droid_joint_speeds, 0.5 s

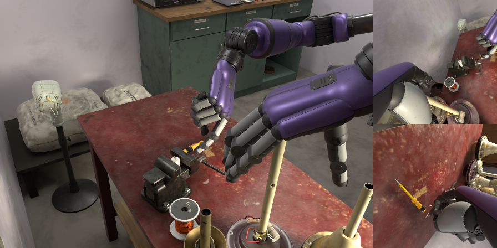R joints 73 17 -68 78 72 -54 -97, 955 49 109, 79 21 -57, -50 76 -41, 0, tips 57 137 165, 50 192 212, 9 71 112, -17 66 103, -38 66 95. L joints 59 65 -28 129 66 -98 47, 646 457 310, -1 0 -100, -100 0 1, 168, tips 26 19 216, 37 -183 218, 7 -183 219, -22 -184 213, -49 -181 180. Torso joints 400. Camera 719 992 746, 20 -81 -55, -97 -25 1

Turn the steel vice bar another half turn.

[-0.05, 0.00, -0.10, 0.37, -0.28, -0.02, 0.45, 1.00, 0.000, 0.000, 0.000, 0.000, 0.000, 0.000, 0.000, 0.000, 0.000, 0.000, 0.000, 0.000, 0.000, 0.000, 0.000, 0.01, -0.01, -0.01, 0.00, 0.00, -0.01, 0.00, 0.00, 0.000, 0.000, 0.000, 0.000, 0.000, 0.000, 0.000, 0.000, 0.000, 0.000, 0.000, 0.000, 0.000, 0.000, 0.000, 0.000]
